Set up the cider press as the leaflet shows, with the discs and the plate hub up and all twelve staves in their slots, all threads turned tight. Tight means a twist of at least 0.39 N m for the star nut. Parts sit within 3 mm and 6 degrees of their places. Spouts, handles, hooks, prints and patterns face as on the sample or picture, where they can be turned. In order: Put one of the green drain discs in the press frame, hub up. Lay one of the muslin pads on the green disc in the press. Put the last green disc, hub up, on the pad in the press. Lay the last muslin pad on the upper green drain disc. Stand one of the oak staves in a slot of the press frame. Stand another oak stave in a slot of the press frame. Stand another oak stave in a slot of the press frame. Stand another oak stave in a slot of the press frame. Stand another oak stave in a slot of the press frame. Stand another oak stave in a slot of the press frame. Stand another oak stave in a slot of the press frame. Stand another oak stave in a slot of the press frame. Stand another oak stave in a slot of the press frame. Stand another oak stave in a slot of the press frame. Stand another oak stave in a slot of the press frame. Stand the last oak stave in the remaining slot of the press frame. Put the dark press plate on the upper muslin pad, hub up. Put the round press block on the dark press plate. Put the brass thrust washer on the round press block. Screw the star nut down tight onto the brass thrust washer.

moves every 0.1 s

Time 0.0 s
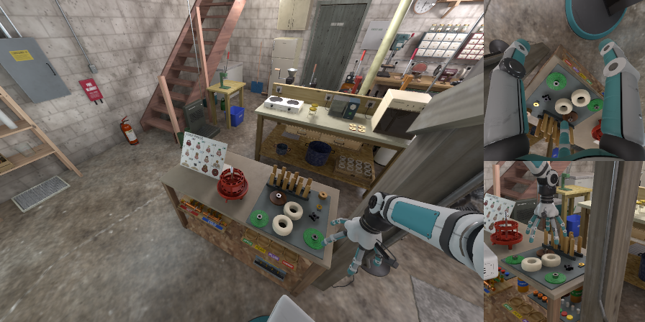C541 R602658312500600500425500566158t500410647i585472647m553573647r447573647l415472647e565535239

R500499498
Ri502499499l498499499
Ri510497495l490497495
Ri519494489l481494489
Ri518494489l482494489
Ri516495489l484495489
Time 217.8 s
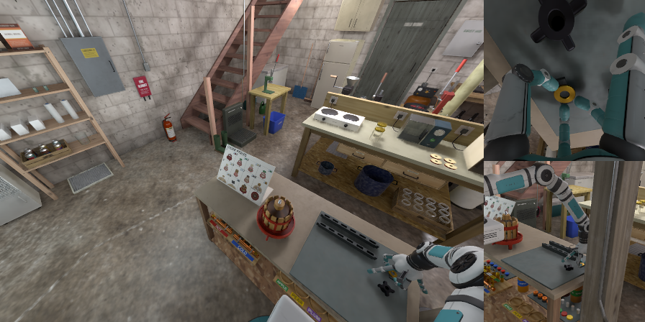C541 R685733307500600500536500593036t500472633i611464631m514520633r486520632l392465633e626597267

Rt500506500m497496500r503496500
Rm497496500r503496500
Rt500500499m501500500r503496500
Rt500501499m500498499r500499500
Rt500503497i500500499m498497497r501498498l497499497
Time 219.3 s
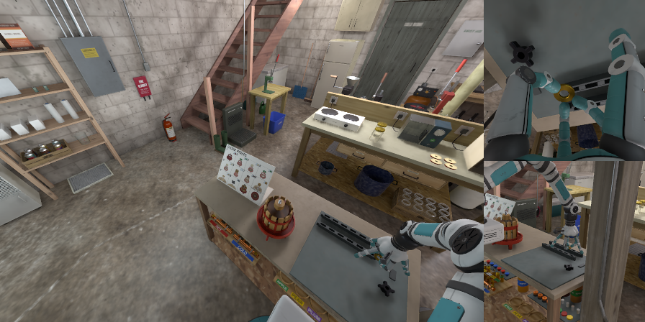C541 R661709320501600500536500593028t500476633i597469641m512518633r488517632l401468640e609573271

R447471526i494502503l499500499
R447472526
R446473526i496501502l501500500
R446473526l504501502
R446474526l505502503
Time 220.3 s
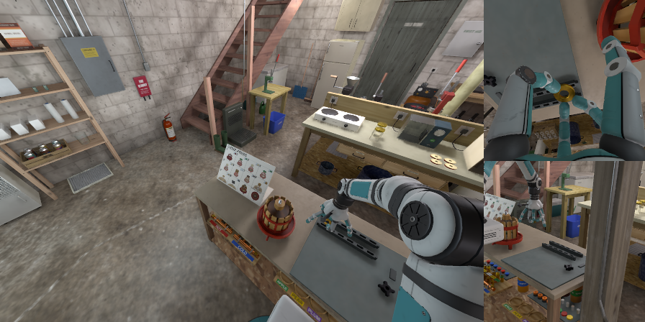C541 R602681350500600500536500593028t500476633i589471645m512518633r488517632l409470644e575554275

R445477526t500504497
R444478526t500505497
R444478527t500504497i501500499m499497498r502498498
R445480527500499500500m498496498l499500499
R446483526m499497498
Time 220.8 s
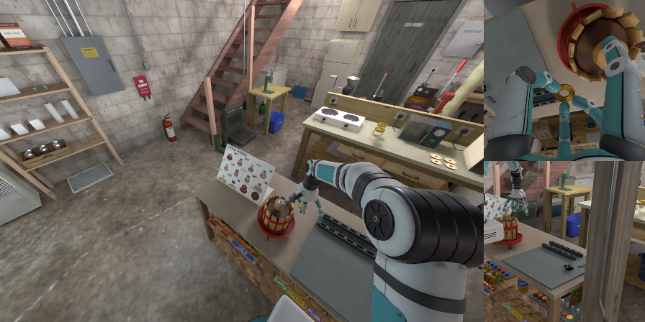C541 R572670365501600500536500593028t500476633i589471645m512518633r488517632l411471645e562554278

R449489524i502499499l498500499
R458496520i503499499l497499499
R471505513
R484509507
R494510502
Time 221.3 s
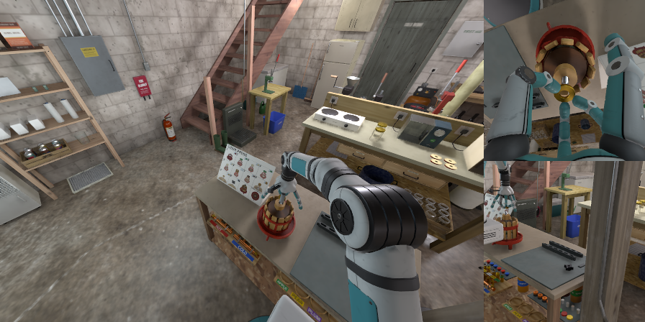C541 R553670375501600499535500593028t500476633i593470644m513518633r488517632l407470644e554560284

R499507499
hold
hold
hold
R502503498
R502507498
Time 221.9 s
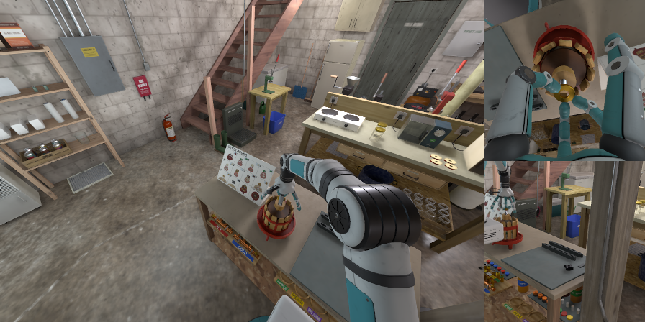C541 R553673376500600500535500594028t500476633i593470644m513518633r488517632l407470644e554561286

R502508498
R501507498t500503498i501500499m498496498l499500499
R500508498
R500509498
R500509498
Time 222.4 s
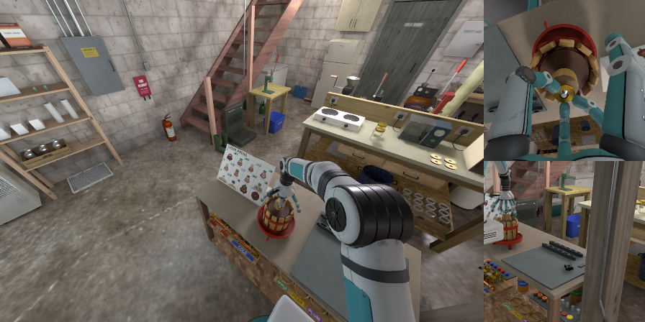C541 R553678375500600500535500594028t500476633i593470643m513518633r488517632l407470643e554563287

R500508498
hold
R500500499
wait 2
Rm498497498r501498499
Rt500496504i503499499m503503505r497503504l497499498
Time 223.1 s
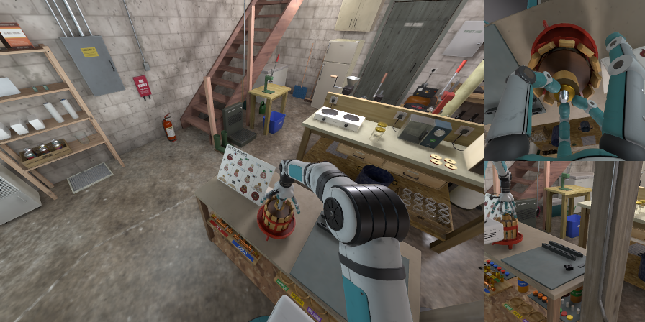C541 R553680375500600500535500594028t500476633i594470643m512518633r488517632l406470643e554564288

Rt500478514i509497495m516521515r484521516l491497495
Rt500452517i515495490m530540517r468544517l485495490
Rt500444510i514495490m534547510r464549510l487496491
Ri511496491m527537501l489496491
Rt500478497m515521496r486519496
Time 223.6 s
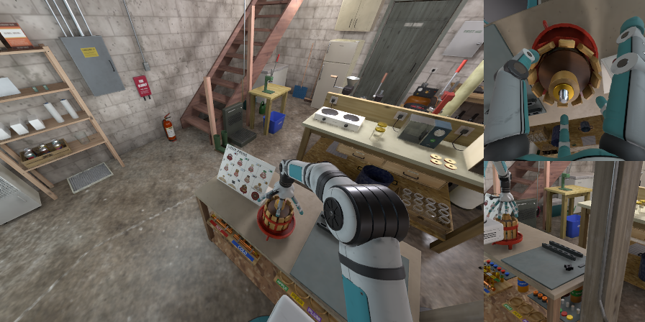C541 R553680375500600500535500594141t500421649i610464632m546562650r453564650l391465633e554564288

Rt500489498i503499497m507510497r494509497
Rt500494498m503505498
Rt500496499
R500498498t500504500m499500500r501499500
R500492498t500508500m497496500r503496500
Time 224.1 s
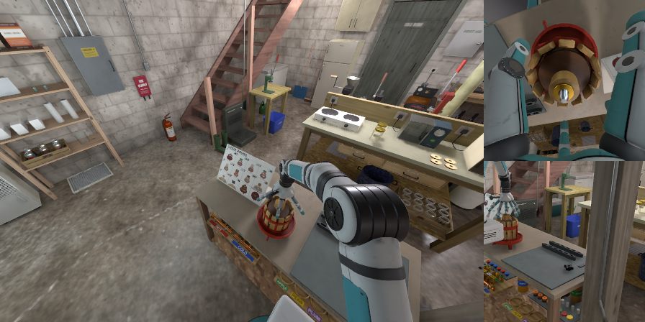C541 R553680375500600500535500594158t500410647i613463629m552572647r448572647l388463630e554564288

R501484498t500512500m495493500r505493500
R505476495t500510500m494491500r506492500
R511473490t500508499m494491499r506491499
R522478483500501500500t500506500m494491500r506491500
R532486475t500505500m494491500r506491500
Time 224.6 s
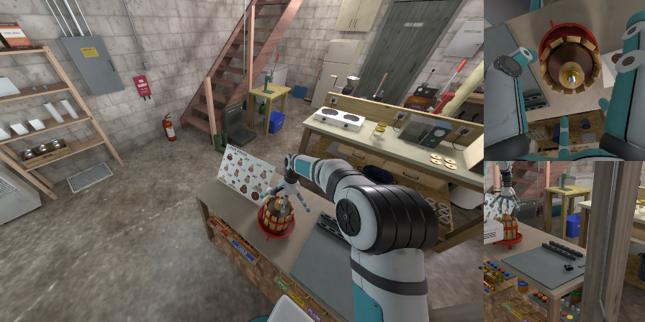C541 R558669372500600500536500593132t500426647i613463629m544560647r456560647l388463630e557557282

R542495468500501500500t500505500m494491500r506492500
R547503464t500506500m493491500r507491500
R549509462500501500500t500507500m493491500r507491500
R549512463500501500500t500508500m493491500r507491500
R548515463500501500500t500508500m493491500r507491500
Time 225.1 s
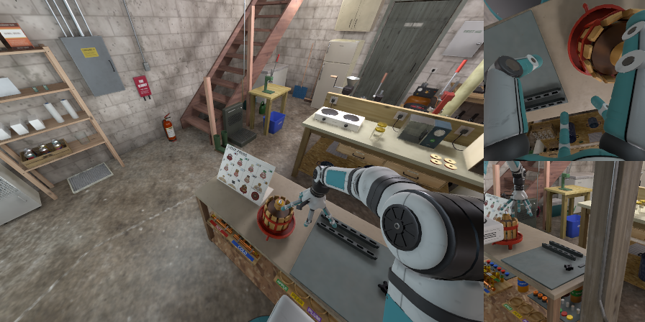C541 R580671355500600501537500593108t500434647i613463629m535548647r465549647l388463630e566549272

R547516463t500508500m497496500r506492500
R547518463t500508500m497496500r503496500
R547519464500501499500t500508500m498497500r502497500
R547520465t500505500
R546520465499501500500t500505500
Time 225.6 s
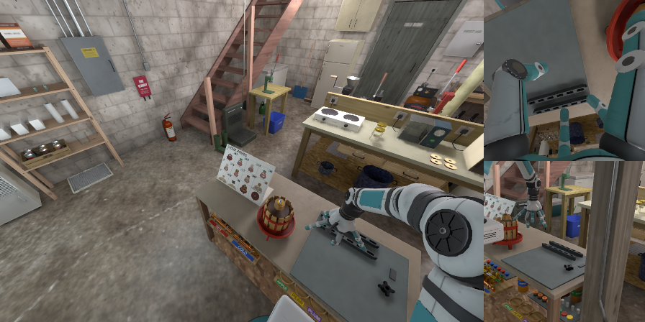C541 R608682334500600501539499592086t500447647i613463629m529540647r471540647l388463630e577549267

R546521464499501500500t500501500
R546522464500501499500t500504499i498501502m497496499r503496499l501501501
R546522465500501499500t500502500i501500500m499499500r500499500l499500500
R546522465500501499500t500502500m499499500r501499500
R546523465500501499500t500501500m501501500r499501500
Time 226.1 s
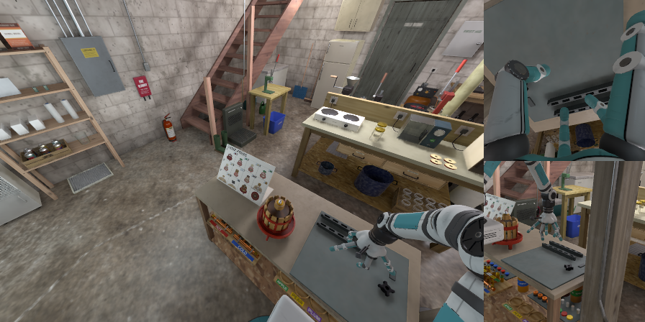C541 R633695316499600500540500592080t500451647i613463629m528538647r472538647l387463629e592554265

R545524465500501499500t500501500
R544526466
R544527467500501500500
R542529468
R538531471500501499500
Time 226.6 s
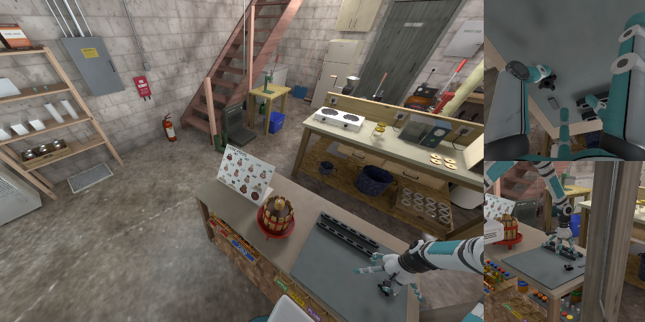C541 R657710298499600501542500591080t500452647i612464630m528539646r472539647l388464630e609564261

R528530478
R518527485
R508519493
R502511498
R499504500
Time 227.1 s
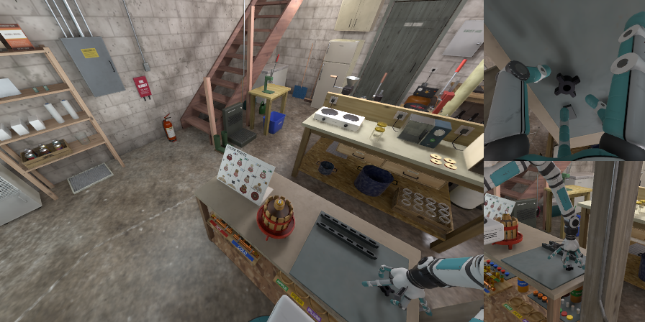C541 R665723291500600500542500591080t500452647i612464630m528539646r472539647l388464630e618574261

hold
R499499499
hold
hold
hold
R500504500500501500500t500503500m498497500r502497500
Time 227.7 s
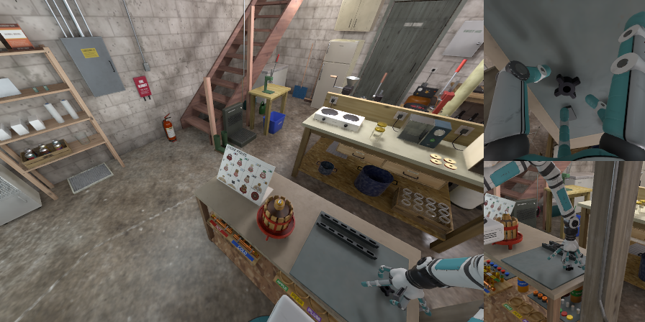C541 R665723291500600500542500591080t500452647i612464630m528539646r472539647l388464630e619575261

R500509499t500507500m496495500r504494500
R500513499t500510500m494492500r506492500
R500513499t500511500m493491500r507491500
R499509499500501500500t500511500m493490500r507490500
R499505499t500511500m493490500r507490500
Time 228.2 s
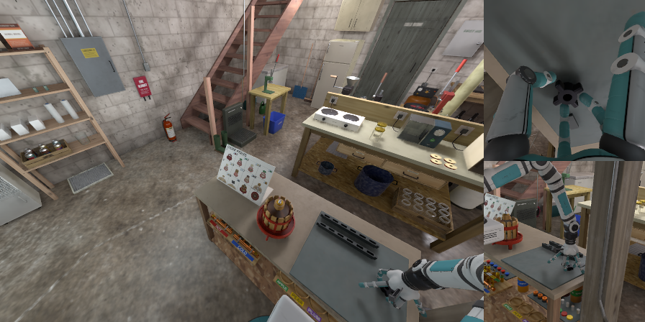C541 R665729291500600500544500590052t500466647i612464630m520528647r480527647l388464630e621579262

R500502500500500500500t500511500m493490500r507490500
Rt500506500m497495500r503496500
Rt500503498i500500499m498498498r502498498l500500499
Rt500508495i497501502m496495496r504495496l503501502
Rt500512493i494502505m493491494r506491494l505502505
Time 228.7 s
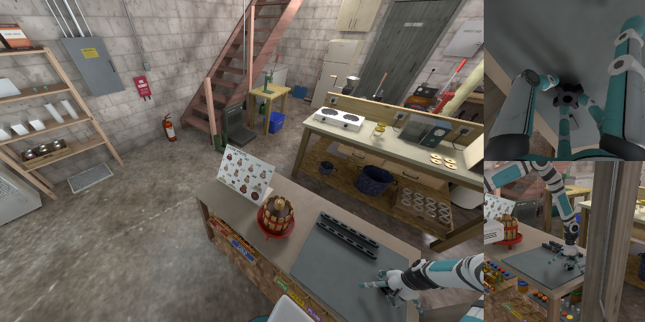C541 R665730291500600500543500590040t500472646i608465634m517523646r484522646l392465634e621580262

Rt500511495i494502505r506492496l506502505
Rt500511496i496501503m494491496r506491496l505501504
Ri497501502r506492496l505501504
Rt500511495l504501503
R499498499
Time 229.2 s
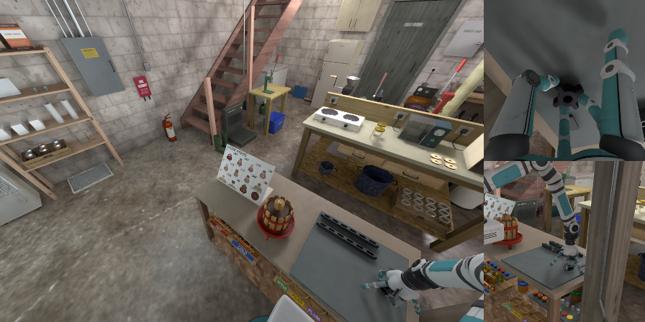C541 R665730291500600500543500590039t500473646i597468642m517523646r484522646l399467639e621580262

R499494499
R499488500
R493479504
R485471509
R473465518i503499498
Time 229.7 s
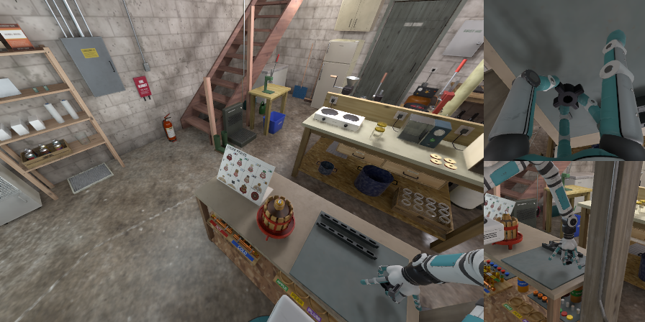C541 R661720294500600500544500590039t500473646i597469642m517523646r484522646l400467640e616573262

R464464525
R458465529
R456467530
R455469531
R455470531
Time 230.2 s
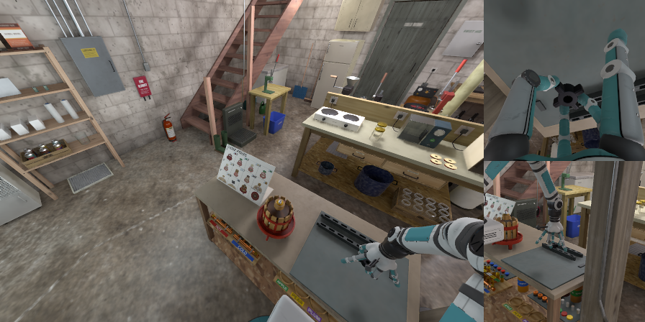C541 R641704309500600500544500590039t500473646i598468642m517523646r484522646l400467640e599559266

R455471531
R455471532
R454472532
R454473532
R454473532
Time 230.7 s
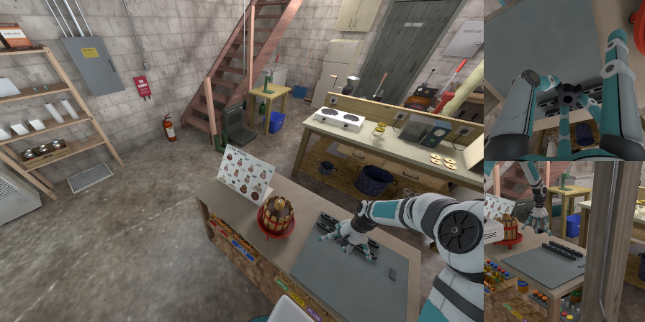C541 R614688329500600500544500590039t500473646i598468642m517523646r484522646l400467640e582551267

R454473532
R454474533
R454475533500499501500
R453475532
R453475532
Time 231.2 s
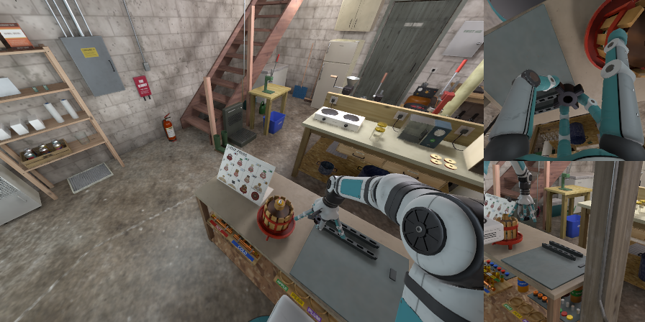C541 R588674347500600499543501590039t500473646i598468642m517523646r484522646l400467640e569548269

R453476533501500500500m493491495r507492496l501500500
R453477533
R453479533
R453481533l504502502
R456486531l506502503
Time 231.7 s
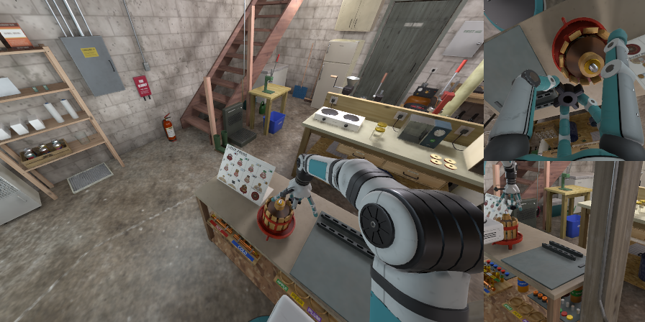C541 R565664364500600500543500590039t500473646i598468642m517523646r484522646l402468640e559551275

R461492526
R472501518l506502503
R483508511
R492510504
R498507500
